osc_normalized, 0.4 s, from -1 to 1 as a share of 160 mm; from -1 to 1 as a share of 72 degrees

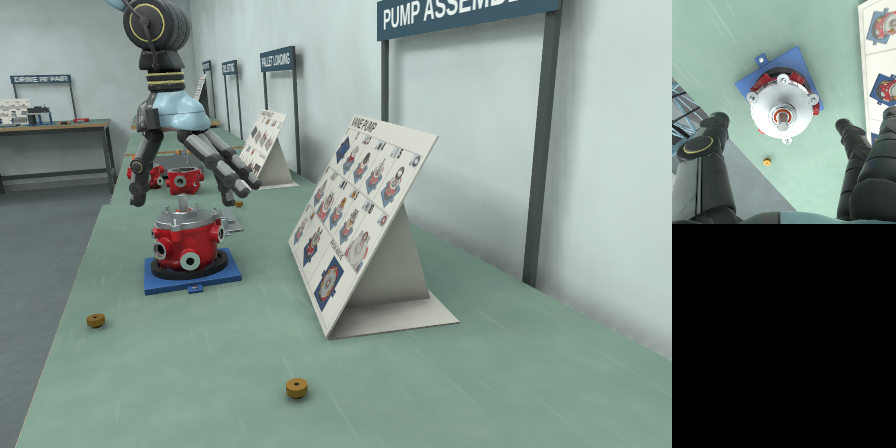R 552 -174 147, 3 -1 -100, 81 -59 3, 149, tips 0 -88 177, 30 124 157, 0 84 179, -30 125 157. Base. Camera 437 -1064 338, 40 87 -28, 90 -42 -2

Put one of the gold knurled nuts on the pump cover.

[-0.019, -0.018, 0.055, 0.000, 0.000, 0.000, -0.97, 0.000, 0.026, 0.001, 0.000, 0.000, 0.000, 0.000, -0.035, -0.001, 0.000, 0.000, 0.000, 0.000, 0.000, 0.000]
